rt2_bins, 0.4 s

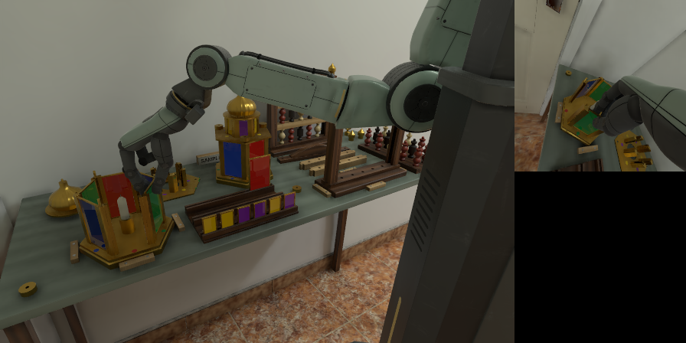R 59 567 129, 0 5 -100, -11 99 5, 0, tips 19 47 148, 30 65 150, 7 65 150, -13 51 67. Base. Camera -457 284 423, 89 12 -43, 13 -99 -1

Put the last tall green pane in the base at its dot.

0 128 128 124 128 128 128 254 127 122 130 128 130 128 128 130 129 128 128 128 128 128 128
